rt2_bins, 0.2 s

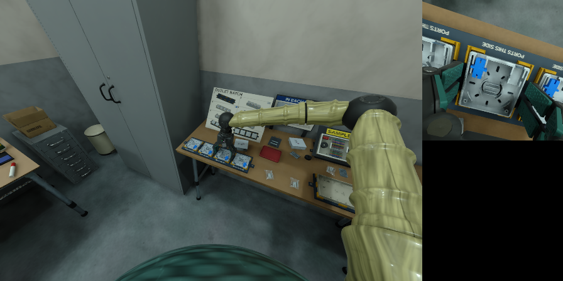R 731 -93 825, -1 1 -100, 47 89 0, 96. Base. Camera 135 -2 1434, 76 -2 -65, -2 -100 0

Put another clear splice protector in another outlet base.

0 128 127 133 128 128 128 36 128 128 128
